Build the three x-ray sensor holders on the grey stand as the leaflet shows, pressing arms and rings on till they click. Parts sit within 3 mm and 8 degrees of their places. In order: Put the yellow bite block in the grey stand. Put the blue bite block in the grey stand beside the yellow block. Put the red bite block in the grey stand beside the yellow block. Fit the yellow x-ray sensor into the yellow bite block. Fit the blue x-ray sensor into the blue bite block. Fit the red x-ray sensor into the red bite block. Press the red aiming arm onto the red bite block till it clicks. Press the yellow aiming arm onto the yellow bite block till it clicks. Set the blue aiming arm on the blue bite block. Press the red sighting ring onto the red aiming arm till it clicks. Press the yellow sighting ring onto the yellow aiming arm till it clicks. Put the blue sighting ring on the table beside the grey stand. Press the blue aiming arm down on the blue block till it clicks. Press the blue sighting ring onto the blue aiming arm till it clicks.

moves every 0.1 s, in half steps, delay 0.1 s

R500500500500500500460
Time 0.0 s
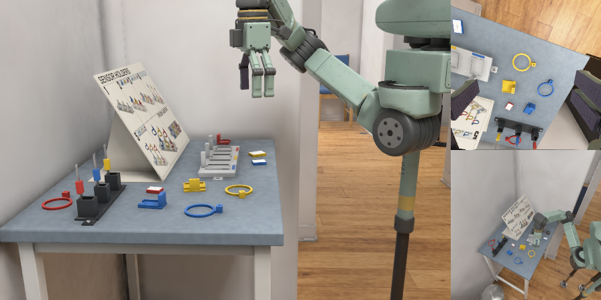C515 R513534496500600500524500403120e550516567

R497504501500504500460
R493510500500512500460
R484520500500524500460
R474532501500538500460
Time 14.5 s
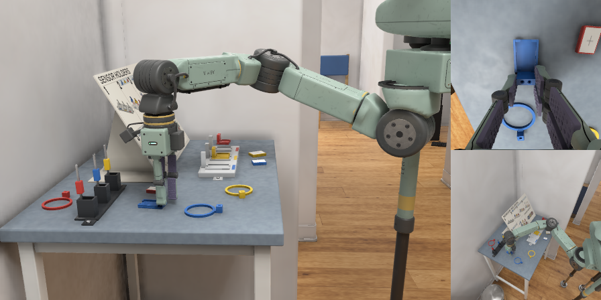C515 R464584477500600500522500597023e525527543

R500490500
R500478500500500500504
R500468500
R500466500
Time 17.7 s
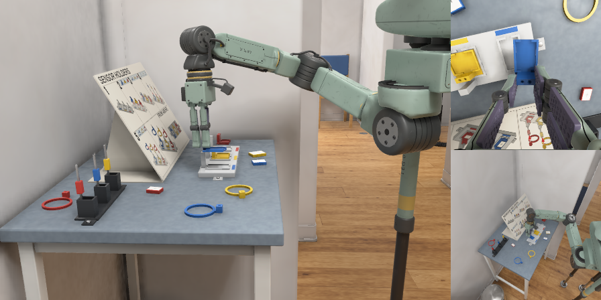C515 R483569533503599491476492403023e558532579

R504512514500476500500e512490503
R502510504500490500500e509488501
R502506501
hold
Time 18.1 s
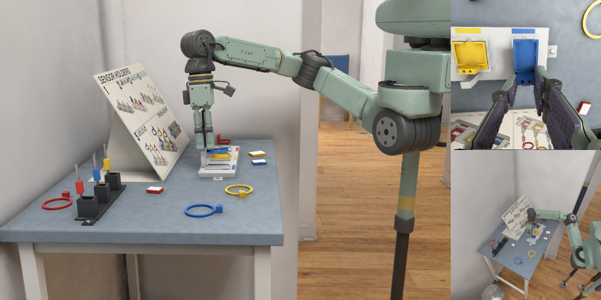C515 R484571536505599491491491401023e560531580

R499502502500500500500
hold
hold
hold
R501514498
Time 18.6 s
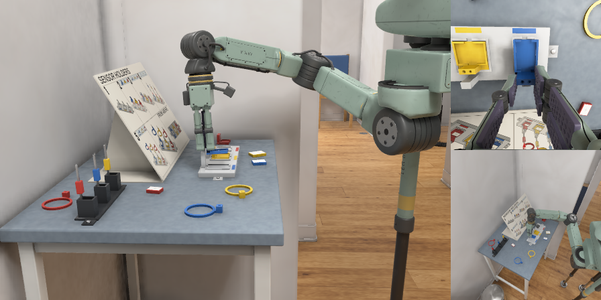C515 R484571536505599490492491401023e560531580

R502526497
R501532498
R501530498
R500524500
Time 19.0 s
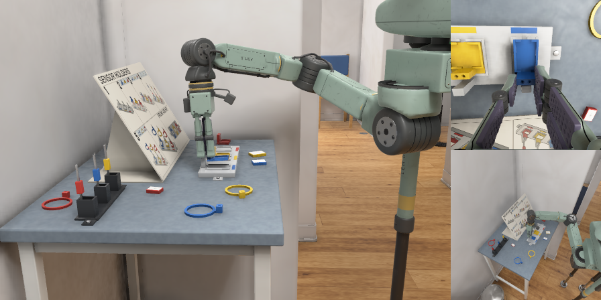C515 R485576536505599491491491401023e560534581

R500516500
R500508500
R500504500
hold
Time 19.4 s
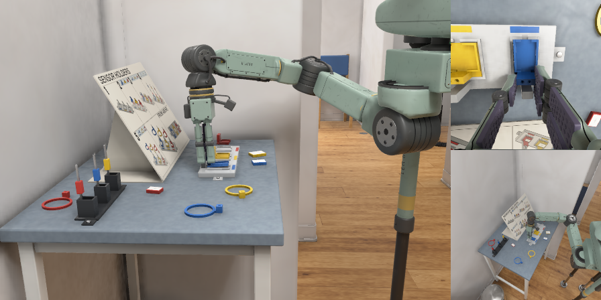C515 R484580535505599490491491401023e560536582

hold
R498500503
R497500505
R498500503503500502500
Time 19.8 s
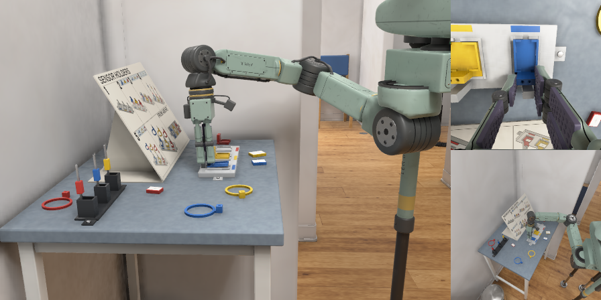C515 R484580536505599490492491401023e560536582

R500500500507500504500
R501502498513500505500
R501502498515500506500
R501502498510500506500
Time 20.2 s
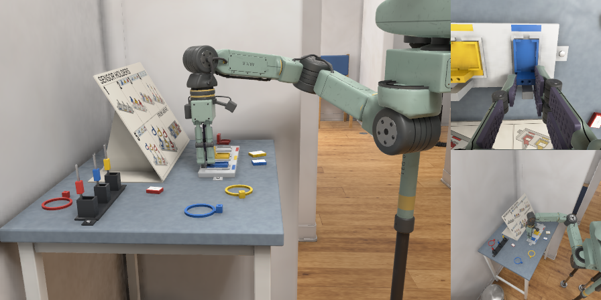C515 R484580535502600497492497400023e560534582

R501502498
hold
hold
R500500500501500498515
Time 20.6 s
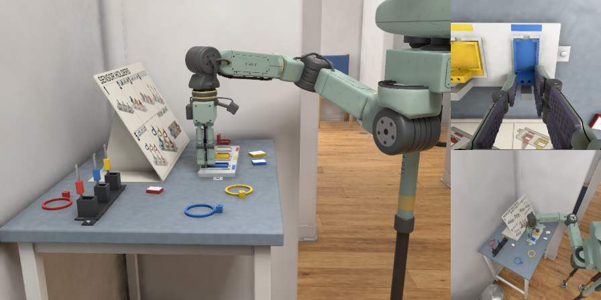C515 R485580535500600500492500400023e561533582

hold
hold
hold
hold
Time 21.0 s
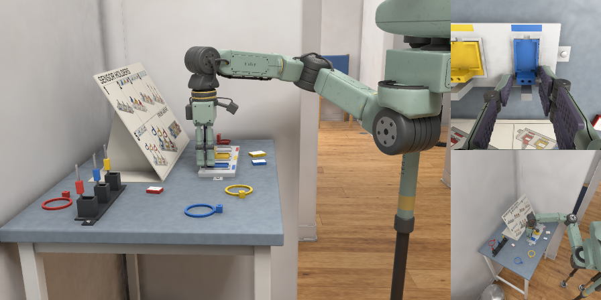C515 R485580535501600500492500400038e561533581

hold
R501492498
R501476498
R500460500
R500450500
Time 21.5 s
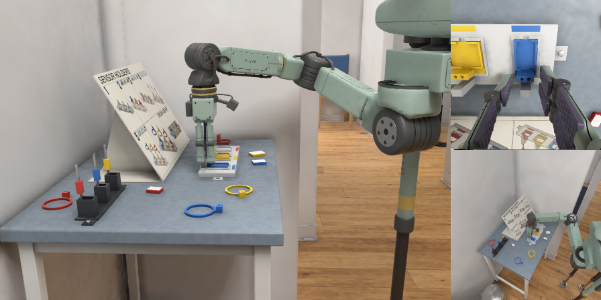C515 R485575535501600500492500400039e561531580

R500460500
R500480500
hold
hold
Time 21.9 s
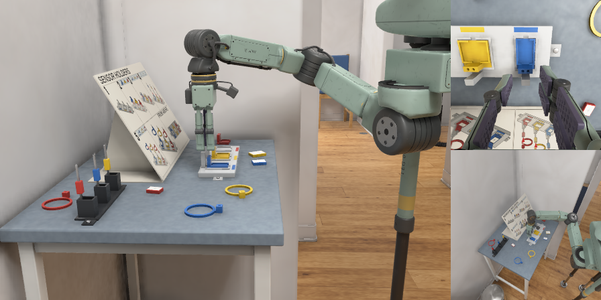C515 R485570535501600500492500400039e560528579

hold
R501494503500502500504
R500488507500506500500
R500486519500520500500
R502488532499536502500
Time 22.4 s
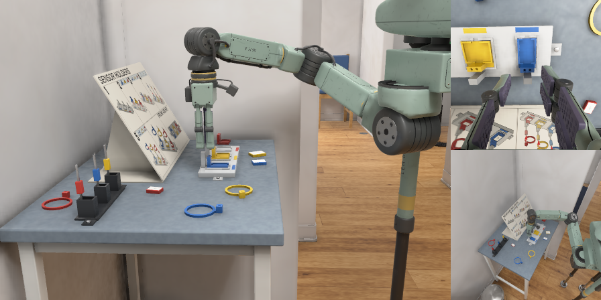C515 R485569536501600500488500401043e561528579

R504492549499556502500e531480507
R504496563500572500500
R504502572500580500500
R504506576500586500500
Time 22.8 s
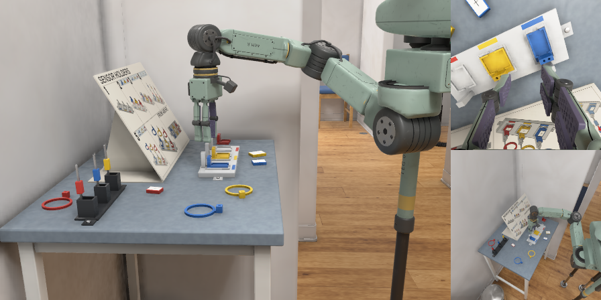C515 R485567548500600500446500416043e566524581

R506510576500586500500
R505508577499588502500e527510514
R504510579501590503500e523520516
R505510577502588501500e520506509
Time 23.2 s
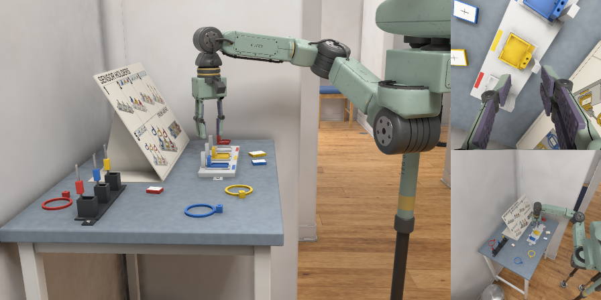C515 R486569564499600499406498466043e573524583

R505510577502588501500
R505508577502588501500
R504508576502586501500
R504508576502588501500
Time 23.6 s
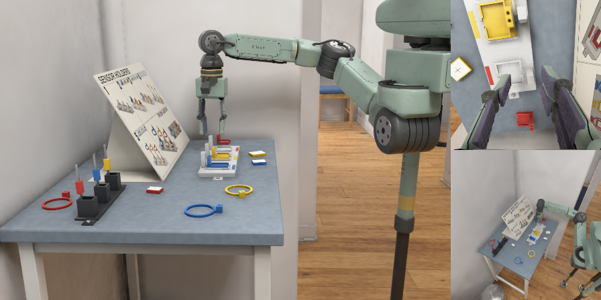C515 R488571581498600500405498530042e577524585

R505508577502588501500
R506508580502588501500e500518507
R505510577502588501500e496522507
R503510574502586501500
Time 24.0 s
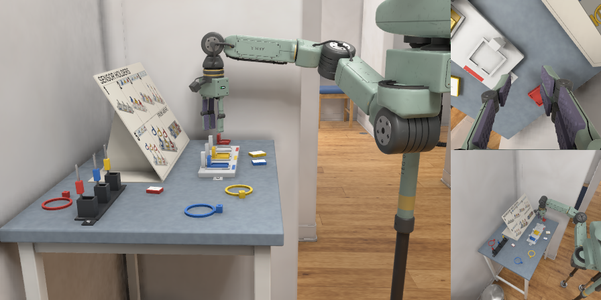C515 R489573600499600502450498587042e578526585

R503506565503574499500
R504506556503562499500
R502506536502540501500
R500502519502524501500
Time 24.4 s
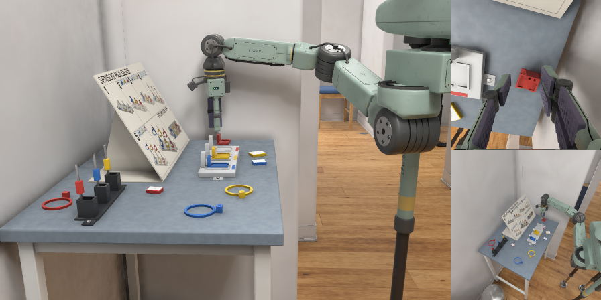C515 R490575611500600503490497600043e576526585

R499500509502512501500
R500500504
hold
hold
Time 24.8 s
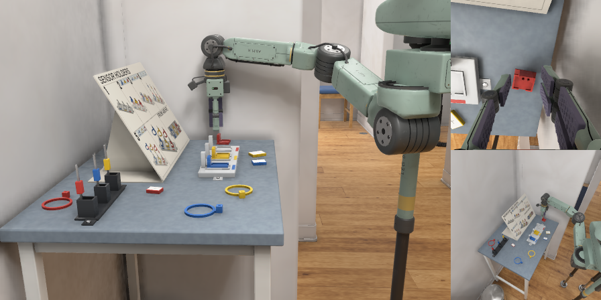C515 R489575613500600503498497600043e575527585

hold
R499510502500516500500
R501522503500530500500
R501534503500528500500
R501538503500518500500
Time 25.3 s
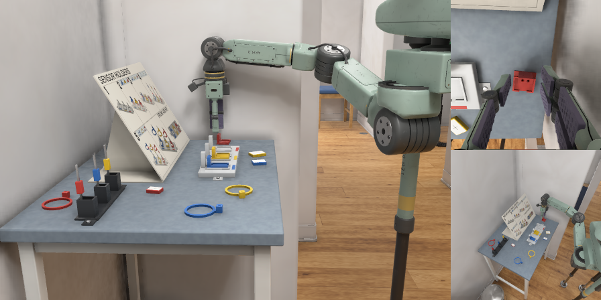C515 R489577613500600503509497600042e575527585

R500532500500508500500
R500520500
R500508500
hold
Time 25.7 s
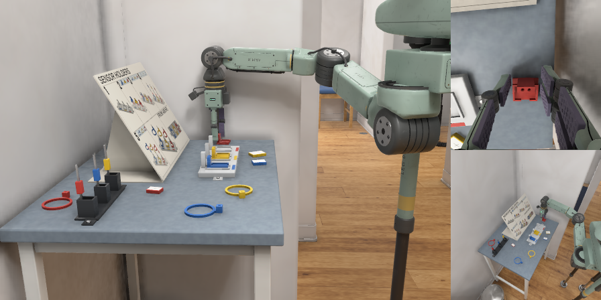C515 R490584613500600503517497598043e576530586

R500500500500500500474
hold
hold
hold
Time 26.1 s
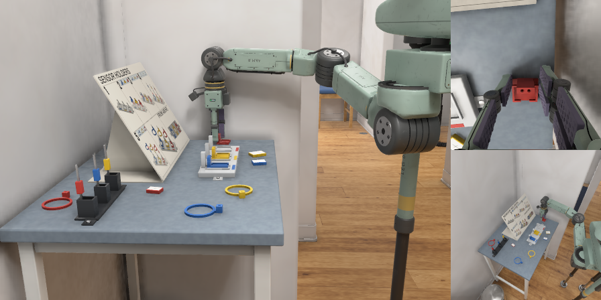C515 R490584613500600503517497598032e576530586

hold
hold
hold
hold
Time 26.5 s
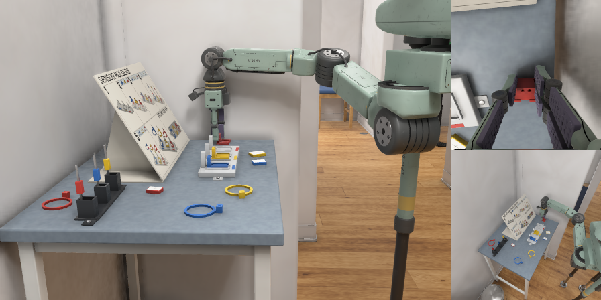C515 R490584613500600503517497598024e576530586

R500498500
R500490500
R500478500
R500468500
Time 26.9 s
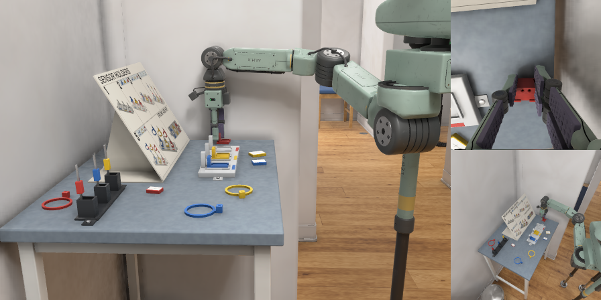C515 R490583613500600503517497598023e576529586

R500466500
R500478500
hold
hold
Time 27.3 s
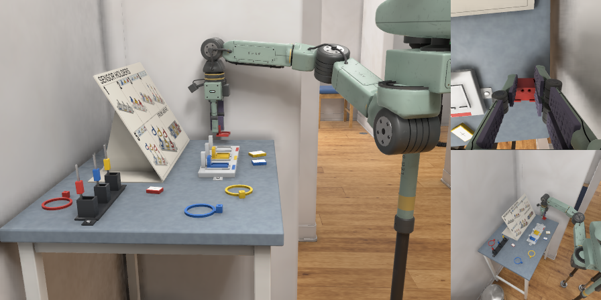C515 R490577613500600503517497598023e575527585

R500500500
R499498497
R499496486501500498500
R500490468502498497500
R499482439501494494500
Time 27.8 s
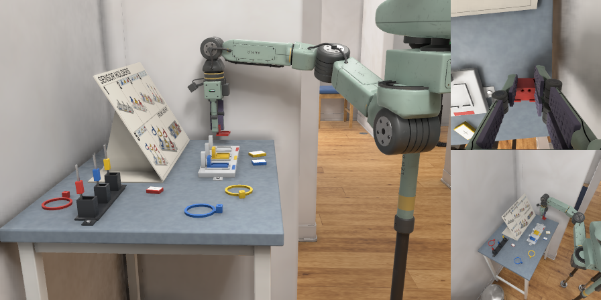C515 R489576611501600504517496598023e575526585

R500474414500492493500e499492497
R498470397501492491500e495496497
R500472398502492492500e489498496
R499482407502492492500e484504495
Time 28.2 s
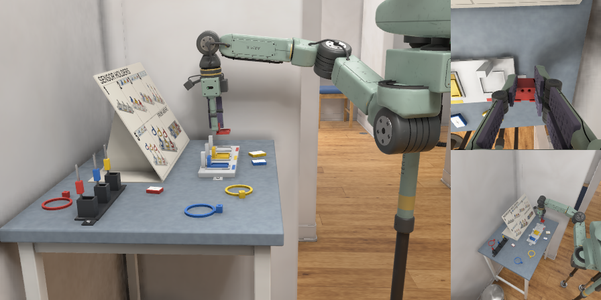C515 R489571593506600506512494599023e575524584

R501496428501494494500e483506497
R499508458
R500512481
R500510496498500499500
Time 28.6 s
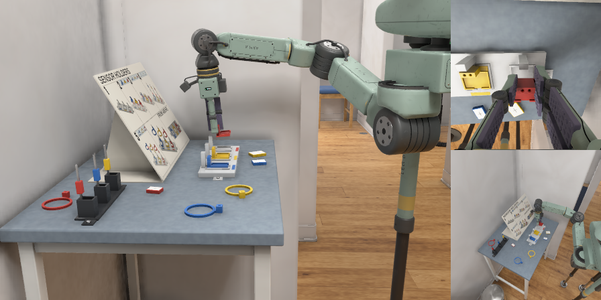C515 R489570580509599507508492599023e573524583

hold
hold
hold
R499514502
R497528501501500498500
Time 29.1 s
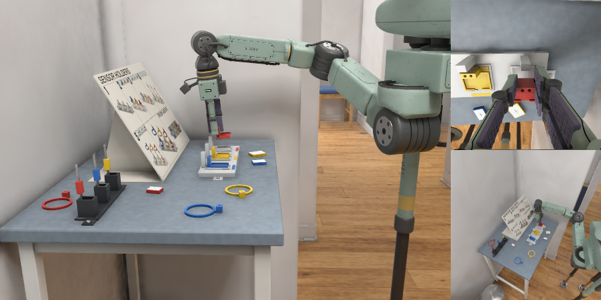C515 R489571579509599507508492599023e572525583

R497534501
R499532502
R502524501
R500516500
